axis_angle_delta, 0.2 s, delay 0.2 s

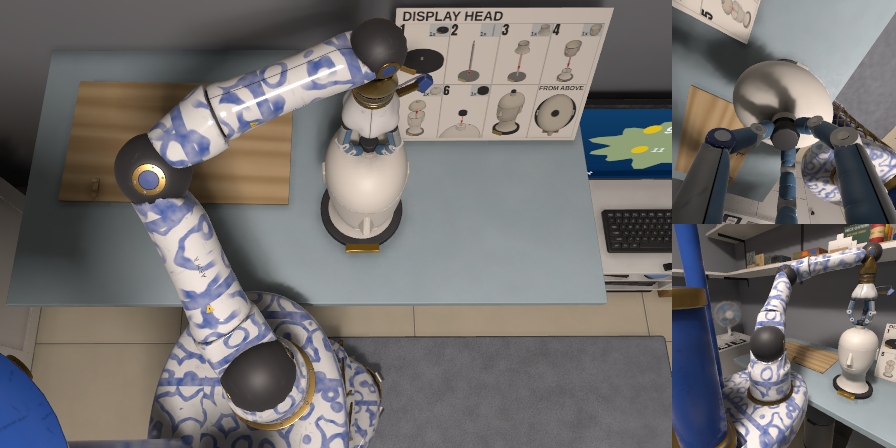R 432 -166 323, 0 0 -100, -100 6 0, 26, tips 0 -21 146, 21 9 147, -14 14 146. Base. Camera -29 -116 1213, 33 0 -94, 1 -100 0

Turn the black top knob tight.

position: 0.2 -0.1 0.2; rotation: 0.00 0.00 -1.00 20.9; gripper: 1.1; thumb: 0.0 1.4 -0.7; index: -2.3 -0.8 -1.2; middle: 1.1 -2.1 -1.1
base: 0.0 0.0 0.0
